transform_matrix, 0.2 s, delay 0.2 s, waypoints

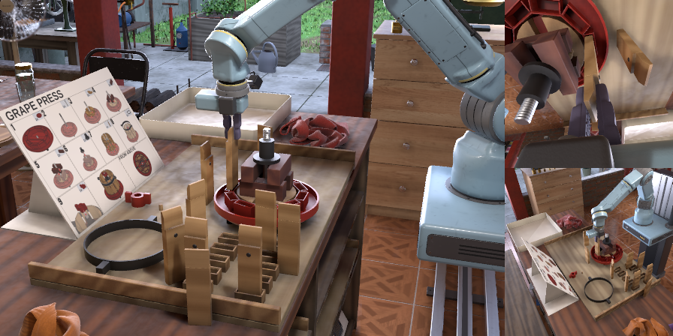R 581 122 197, 0 -11 -99, 100 -1 0, 8. Base. Camera 167 1302 621, 28 -88 -37, -95 -30 0
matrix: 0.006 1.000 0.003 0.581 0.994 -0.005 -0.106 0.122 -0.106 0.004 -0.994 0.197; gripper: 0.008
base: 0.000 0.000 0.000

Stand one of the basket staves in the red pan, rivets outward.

matrix: 0.009 1.000 0.004 0.582 0.994 -0.008 -0.107 0.122 -0.107 0.005 -0.994 0.172; gripper: 0.000
base: 0.000 -0.001 0.000
